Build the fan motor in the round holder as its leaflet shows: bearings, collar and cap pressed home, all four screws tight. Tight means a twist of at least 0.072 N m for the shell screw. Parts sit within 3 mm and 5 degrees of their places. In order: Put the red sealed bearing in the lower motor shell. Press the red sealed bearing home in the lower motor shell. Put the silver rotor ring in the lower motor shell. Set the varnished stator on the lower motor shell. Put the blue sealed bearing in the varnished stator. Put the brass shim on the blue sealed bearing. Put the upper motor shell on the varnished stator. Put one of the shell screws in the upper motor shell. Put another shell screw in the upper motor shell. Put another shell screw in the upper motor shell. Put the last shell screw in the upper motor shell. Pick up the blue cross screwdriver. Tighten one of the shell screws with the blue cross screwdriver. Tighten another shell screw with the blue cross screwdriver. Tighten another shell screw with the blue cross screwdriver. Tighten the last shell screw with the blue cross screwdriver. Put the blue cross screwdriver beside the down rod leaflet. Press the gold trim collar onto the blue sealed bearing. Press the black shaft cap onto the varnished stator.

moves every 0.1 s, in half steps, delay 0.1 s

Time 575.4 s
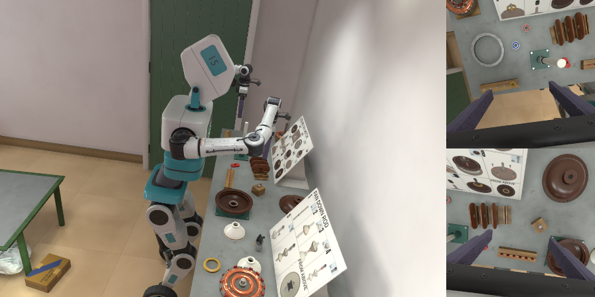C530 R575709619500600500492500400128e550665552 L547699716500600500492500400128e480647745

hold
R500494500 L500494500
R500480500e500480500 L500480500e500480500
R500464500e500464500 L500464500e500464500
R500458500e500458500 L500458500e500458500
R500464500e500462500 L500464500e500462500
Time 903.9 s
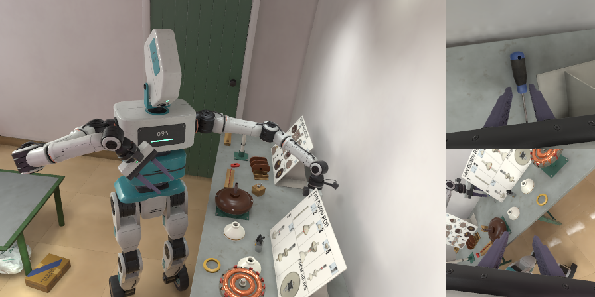C530 R465683490559578521438560450056e356660480 L624750541499598481491481402039e574673608

R427502448480522515500 L440426525504514500540e495474557
R424502449481524517500 L420436511506518501536e493480548
R424502449483524518500 L407448500506520501500e490488535
R424502449483524518500 L400462491506522501500e492494523
R424500449482524520500 L397472478505524503500e497496507
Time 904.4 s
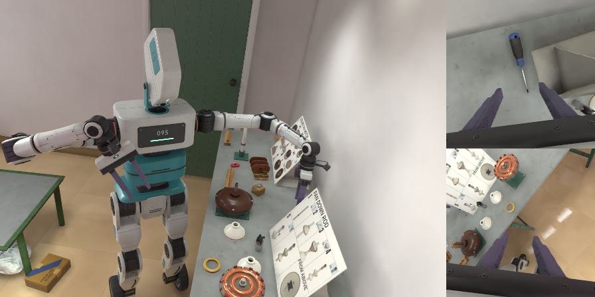C530 R445684477549587494420542457056e345657487 L608731547498599484479484404083e572667622

R422498450484524521500 L399484466505524503500e502496486
R424498451484524521500 L403494452504524500500e508496468
R422500450485524522500 L409500440504524500500e510496450
R423500453486522520500 L414502433504522500500e510494436
R426500454488522521500 L419504429504522500500
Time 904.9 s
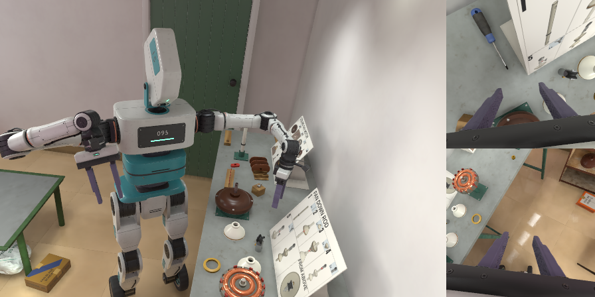C530 R424684463528592471406520472056e339656491 L582727537496599490458489410083e573666618

R433500460489520519500 L421506428503522499500
R449498467491516515500 L422510426503520499500
R464498479495512511500 L425510425503520499500
R483500490497506505500 L425510425503520499500
R495500497 L425512425501520498500e483494410
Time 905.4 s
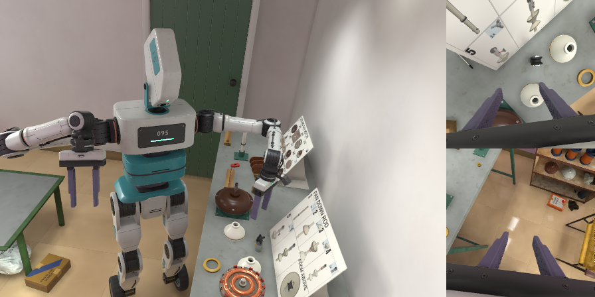C530 R408683454509591461401504487056e337656493 L560729517496600494441493420083e574665595

L425512425501520498500
L427512426501520498500
L427514426501520498500
L427516424502520496500
L427518424502520496500
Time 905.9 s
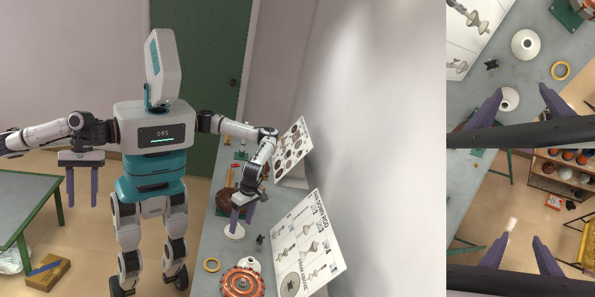C530 R407683453508591460401503488056e337657493 L540733496497600498427496432083e566665569

L428522427501520498500e442506417
L434524429499520497500e436504424
L440528434499518497500
L452524451499512497500
L469516468498508499500
